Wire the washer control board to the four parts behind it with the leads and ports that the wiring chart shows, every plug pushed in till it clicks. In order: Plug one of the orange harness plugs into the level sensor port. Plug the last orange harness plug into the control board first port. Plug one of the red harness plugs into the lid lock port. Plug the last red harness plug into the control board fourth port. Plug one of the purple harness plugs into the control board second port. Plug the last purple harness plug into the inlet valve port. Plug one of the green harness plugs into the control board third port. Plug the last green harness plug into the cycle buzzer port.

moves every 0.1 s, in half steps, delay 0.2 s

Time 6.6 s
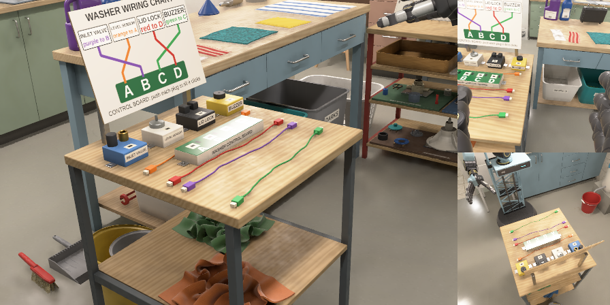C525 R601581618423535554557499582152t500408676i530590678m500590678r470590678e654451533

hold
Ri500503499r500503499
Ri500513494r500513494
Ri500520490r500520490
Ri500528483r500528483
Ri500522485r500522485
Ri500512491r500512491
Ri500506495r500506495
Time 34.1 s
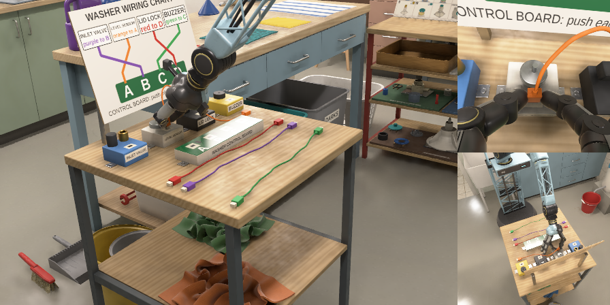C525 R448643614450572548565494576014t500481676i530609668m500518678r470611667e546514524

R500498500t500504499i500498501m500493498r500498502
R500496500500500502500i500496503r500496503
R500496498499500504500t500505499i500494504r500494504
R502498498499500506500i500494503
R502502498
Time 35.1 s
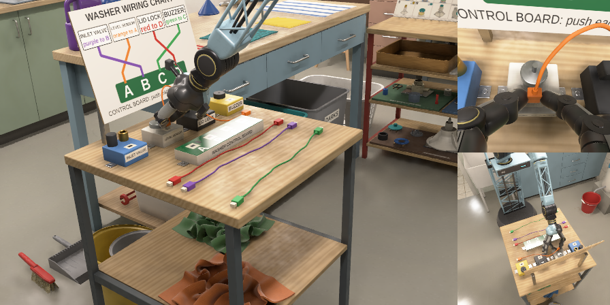C525 R448643614448570548565496576014t500481676i530601673m500518678r470602673e547513526

R500506502491500491500t500508497i500495502m500488496r500496502
R498502502491500491500t500504498i500496502m500493498r500496502
R498500502493500493500t500503499i500501500r500499500
Rr500502499
R500500498t500505498m500491497r500501499
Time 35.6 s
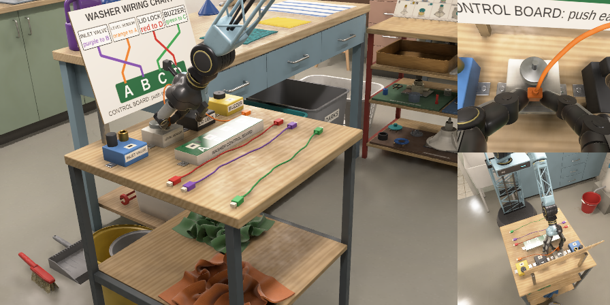C525 R448644614451575545565497576012t500482675i530597675m500518677r470597675e547514528

Rt500506498i500499500m500490497
Rt500507498i500498501m500488496r500498501
Rt500504499i500498501m500493498
Rt500506498i500501500m500489496r500501500
Rt500511496i500503498m500481493r500503499
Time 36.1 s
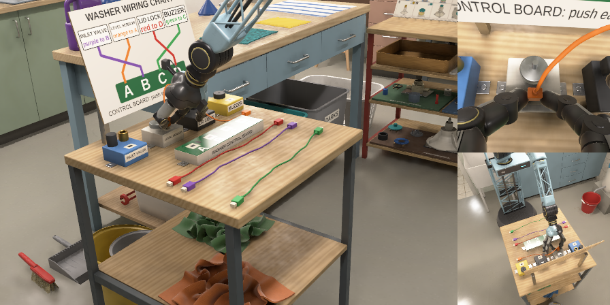C525 R448644614453577544565497576013t500481675i530597675m500518678r470597675e548514529

R500500500t500518492i500502499m500472487
Rt500521490i500499500m500468484r500499500
Rt500523489m500465482r500497501
R500502500t500518492i500496502m500472486r500496502
R500506500t500512495i500494503m500480491r500494503
R500508500t500509497i500496502m500484494r500496502
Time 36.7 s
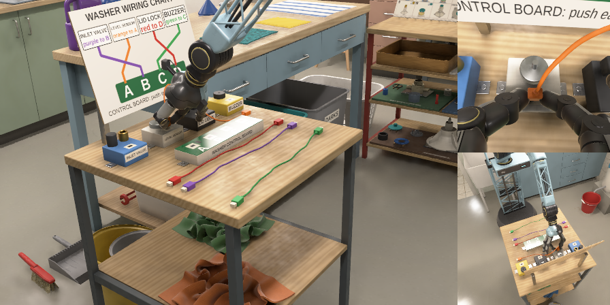C525 R448644614453577543565497576011t500483675i530597675m500517677r470597675e548514529

R500510500t500512496i500498501m500480492r500499501
R500510500t500514494i500501500m500476489r500501499
R500510500t500517492i500501499m500473487
R500510502t500519491m500470485
R500510502t500521490m500466483
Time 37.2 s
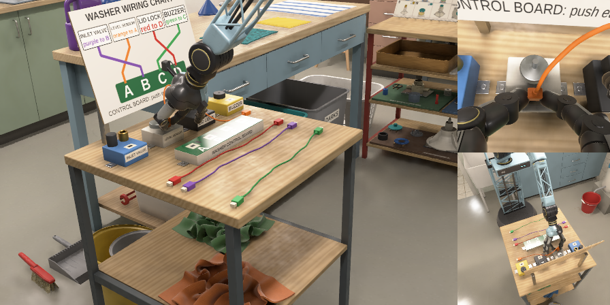C525 R448645614453576544565497576012t500482675i530594677m500517677r470593677e547514529

R500510500t500522490m500465482r500501500
R500510500i500501500
R500508500
R500506500
hold
